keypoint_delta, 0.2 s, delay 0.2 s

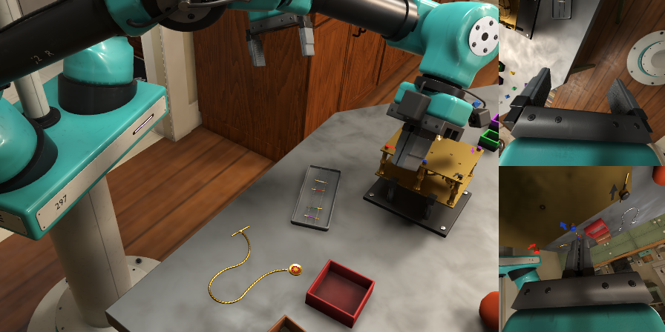R 232 435 538, -34 84 -43, 52 -21 -83, 1. L 67 422 841, 18 84 -52, -87 38 32, 94. Camera 564, 0 64 77, 100 -1 0

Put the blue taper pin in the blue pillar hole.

R504505503502500496497501504
